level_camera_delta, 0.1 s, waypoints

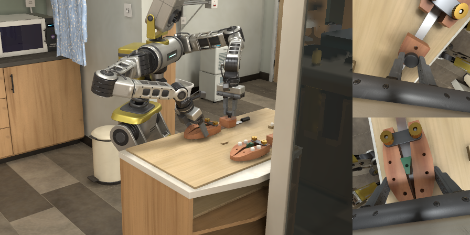R 90 678 1782, 38 87 32, 64 0 -77, 86. L 232 640 1897, 0 100 0, -83 0 55, 28. Base. Camera 712, 0 33 94, 100 -1 0

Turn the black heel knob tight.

R500500500500501500497 L500500501501559501472 B500500500
